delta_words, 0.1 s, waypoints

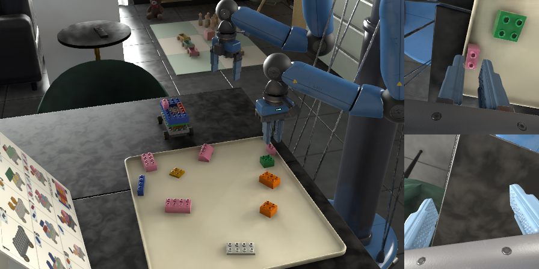R 76 702 1529, -1 100 0, 70 1 -71, 94. L 197 737 1146, 0 100 0, -95 0 -31, 22. Base. Camera 1542, -1 53 85, 100 1 0

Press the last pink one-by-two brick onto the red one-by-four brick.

R right 0 L left 1 down 20 near 2 cw 1 tipleft 1 B500500500
